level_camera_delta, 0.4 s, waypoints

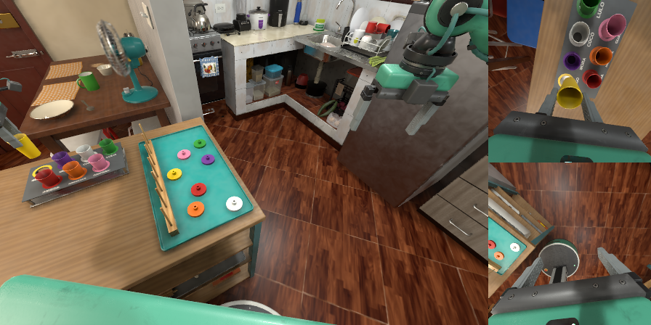R 307 251 351, 0 100 0, 99 0 -13, 110. L -722 392 476, 1 100 -1, 57 -1 -82, 47. Base. Camera 577, 0 72 69, 100 0 0

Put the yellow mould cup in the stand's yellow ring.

R500500500500500500500 L476560491500500501490 B500500500
